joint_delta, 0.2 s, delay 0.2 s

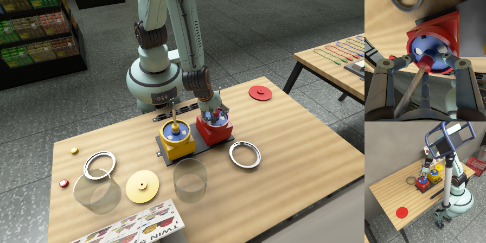R joints -4 24 125 45 38 103, 357 140 158, -9 44 -89, -75 -62 -22, 47, tips 0 -31 147, 27 15 147, -27 16 147. Torso joints 291. Base. Camera 793 -185 718, -61 24 -76, 39 92 -3

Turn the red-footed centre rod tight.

R489535426385589450500i500500500m500500500 B500500500
